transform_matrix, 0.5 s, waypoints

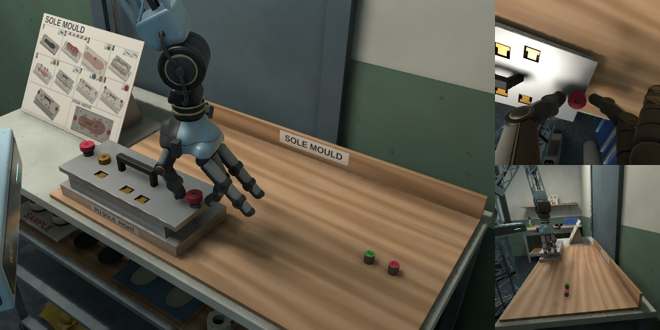R 475 180 118, 0 0 -100, 78 -63 0, 42, tips 0 -34 176, 30 122 159, 0 31 178, -30 125 157. Base. Camera 314 -640 729, 26 79 -55, 95 -32 0
matrix: 0.628 0.779 0.000 0.475 0.779 -0.628 -0.003 0.180 -0.002 0.002 -1.000 0.118; gripper: 0.042; thumb: 0.000 -0.034 0.176; index: 0.030 0.122 0.159; middle: 0.000 0.031 0.178; ring: -0.030 0.125 0.157
base: 0.000 0.000 0.000

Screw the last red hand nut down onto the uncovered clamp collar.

matrix: -0.369 0.929 -0.004 0.475 0.929 0.369 -0.003 0.181 -0.001 -0.004 -1.000 0.119; index: 0.030 0.125 0.157; middle: 0.000 0.032 0.178
